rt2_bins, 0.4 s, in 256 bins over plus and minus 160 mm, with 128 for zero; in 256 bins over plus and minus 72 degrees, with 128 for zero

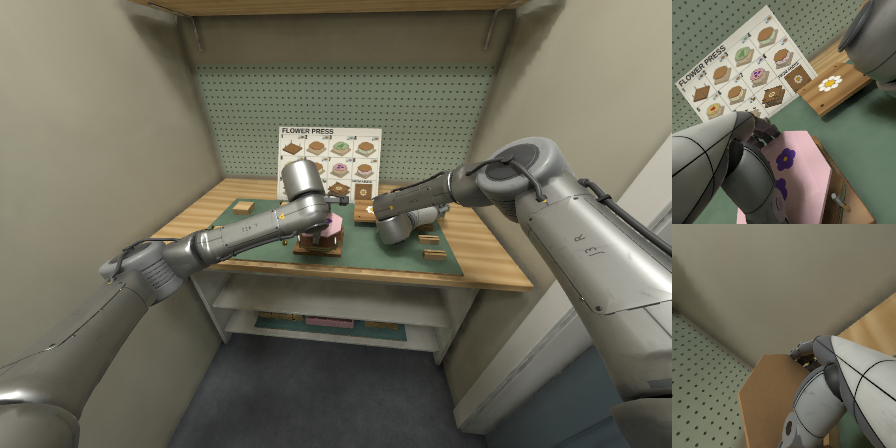R 856 -293 85, 99 -15 -6, -15 -99 1, 104, tips 7 -26 126, 25 124 128, 6 122 129, -11 122 126. L 697 47 72, 9 -1 -100, -99 8 -9, 104, tips 7 23 127, 24 -123 129, 6 -123 129, -11 -123 126. Base. Head 1 34. Camera 141 1 455, 83 1 -56, 1 -100 0

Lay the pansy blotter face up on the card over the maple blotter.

0 128 128 128 128 128 128 0 128 128 128 128 128 128 128 127 129 128 128 128 131 127 127 130 126 128 0 128 128 128 128 128 128 128 128 128 128 129 128 128 128 128 128 128
